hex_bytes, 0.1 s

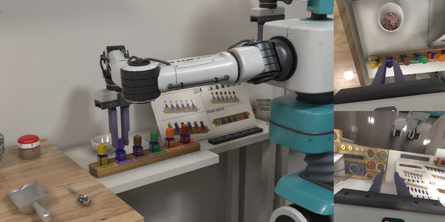R 364 293 1693, 0 100 0, -84 0 -55, 38. L -148 483 1284, 0 100 0, 81 0 58, 23. Base. Camera 554, -1 29 96, 100 2 0

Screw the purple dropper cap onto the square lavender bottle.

800800800800800800B40800800800800800800B37800800800
